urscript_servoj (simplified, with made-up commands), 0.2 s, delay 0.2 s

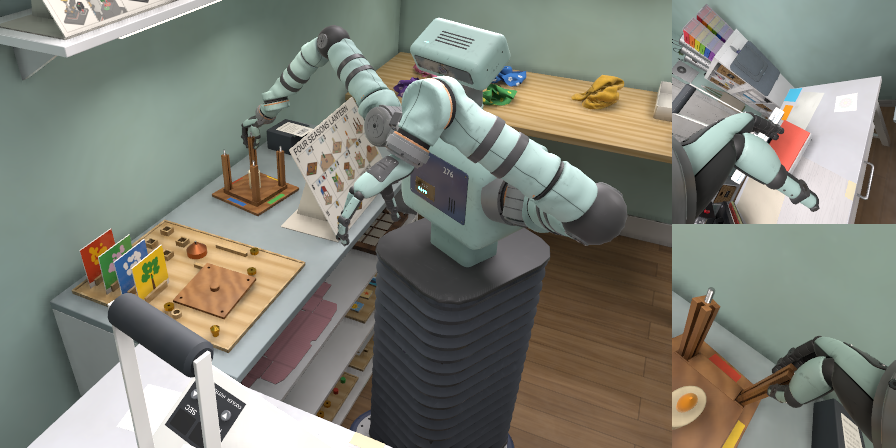R joints 22 123 -89 88 -105 7 -98, 166 -781 135, 3 -1 -100, 32 -95 2, 12, tips 12 26 104, 21 51 106, 5 52 105. L joints 114 80 -65 96 131 -113 82, 471 259 512, 0 0 -100, -100 0 0, 81, tips 13 10 103, 18 -89 104, 3 -90 105. Torso joints 307. Base. Camera 950 887 1036, -46 -69 -55, -83 55 0
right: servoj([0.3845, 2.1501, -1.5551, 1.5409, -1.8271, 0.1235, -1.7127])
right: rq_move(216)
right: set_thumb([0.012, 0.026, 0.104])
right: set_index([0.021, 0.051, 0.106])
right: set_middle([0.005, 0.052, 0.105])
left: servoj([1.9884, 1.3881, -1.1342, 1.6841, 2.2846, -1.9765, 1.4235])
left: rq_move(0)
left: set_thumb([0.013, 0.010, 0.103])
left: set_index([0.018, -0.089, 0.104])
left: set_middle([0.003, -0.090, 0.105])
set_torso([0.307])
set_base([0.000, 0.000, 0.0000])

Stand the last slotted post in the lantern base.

right: servoj([0.4087, 2.1403, -1.5769, 1.5374, -1.8917, 0.1273, -1.6562])
right: rq_move(254)
right: set_thumb([0.015, 0.045, 0.098])
right: set_index([0.018, 0.039, 0.102])
right: set_middle([0.004, 0.044, 0.101])
set_base([0.000, 0.000, -0.0001])
